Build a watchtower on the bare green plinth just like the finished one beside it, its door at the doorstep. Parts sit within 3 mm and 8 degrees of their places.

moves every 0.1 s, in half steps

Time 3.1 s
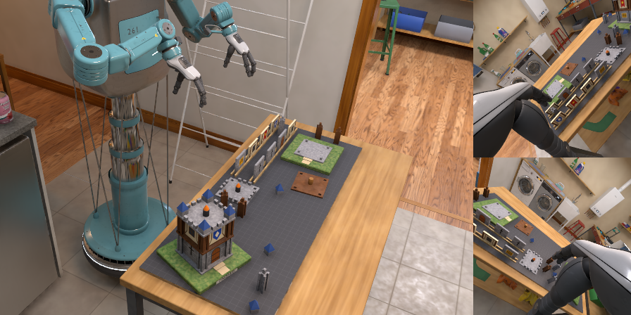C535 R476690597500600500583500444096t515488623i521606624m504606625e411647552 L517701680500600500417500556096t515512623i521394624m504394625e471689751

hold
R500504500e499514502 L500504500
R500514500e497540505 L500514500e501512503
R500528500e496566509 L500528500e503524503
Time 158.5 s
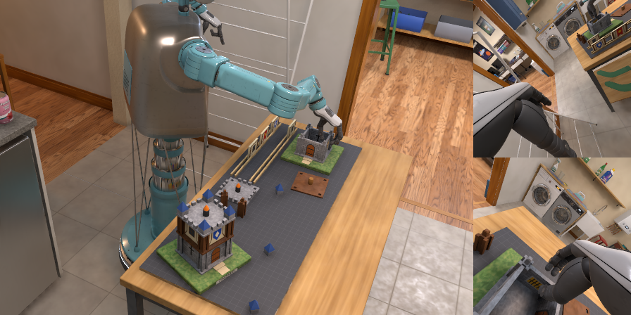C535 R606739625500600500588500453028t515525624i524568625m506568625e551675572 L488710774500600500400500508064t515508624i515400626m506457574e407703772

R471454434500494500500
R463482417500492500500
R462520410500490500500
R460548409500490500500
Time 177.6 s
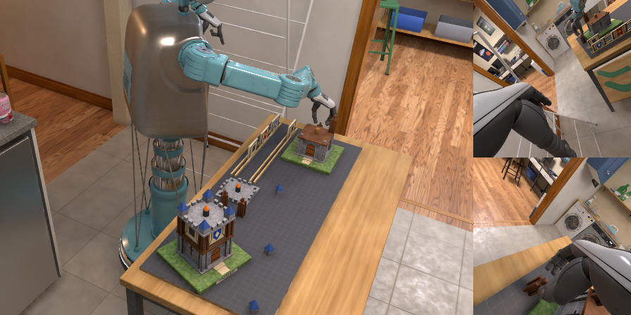C535 R607746665499600500600501492032t515524624i524570626m507570625e558681599 L488710774500600500400500508064t515508624i515400626m506457574e407703772

R498540499
R498522499
R500508500
hold
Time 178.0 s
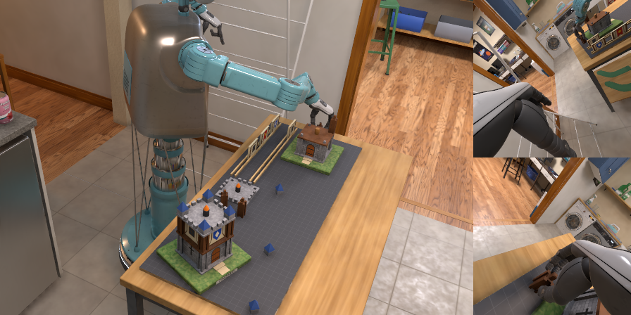C535 R606752665499600500600501493032t515524624i524570626m507570625e557684600 L488710774500600500400500508064t515508624i515400626m506457574e407703772

hold
Rt500503500i500496499m500498500
Rt500505500i500494499m500496500
Rt500505500i500495500
Rt500504500i500496500m500496500
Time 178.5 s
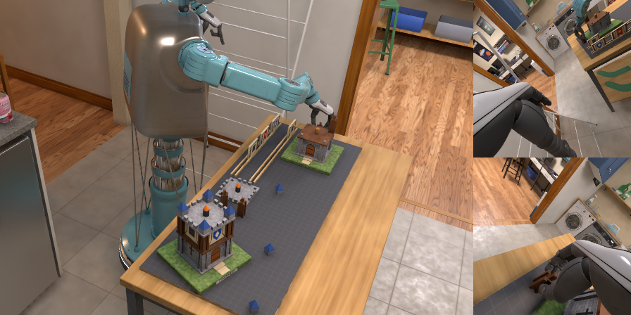C535 R606752665500600500600500493023t515528624i524565625m507567625e557684600 L488710774500600500400500508064t515508624i515400626m506457574e407703772

Rt500504500i500496500m500496500
Rt500504500i500495500m500496500
Rt500499500i500501500m500496500
Rt500501500i500499500m500501500
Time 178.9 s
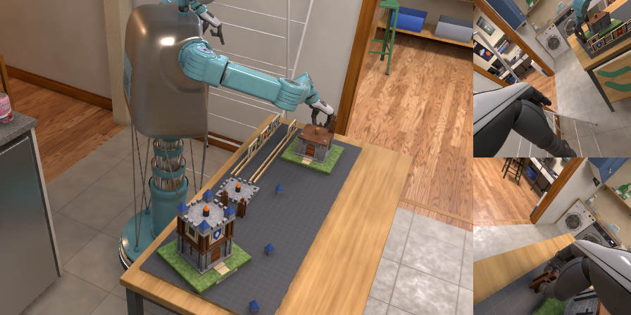C535 R606752665500600500600500493019t515529625i524562626m507563625e557684600 L488710774500600500400500508064t515508624i515400626m506457574e407703772

Rt501506498i500497499m500499499
Rt501512497i499494499m500497499
R500498500t501514496i499493498m499494498
R498494499
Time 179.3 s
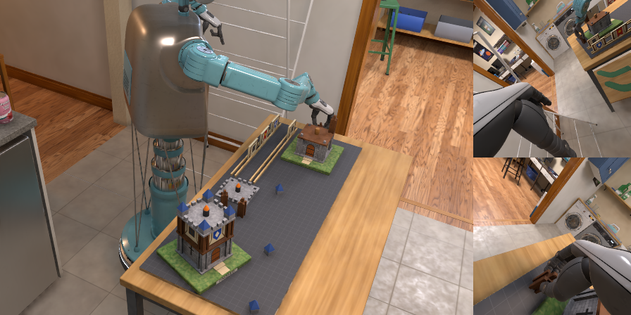C535 R606752665500600500600500493016t515531624i524562626m506563625e557684600 L488710774500600500400500508064t515508624i515400626m506457574e407703772

R495484496500502500500i499492498
R489462486500508500500i499493498
R482440476500516500500e505466476
R475420469498520499500e505456474
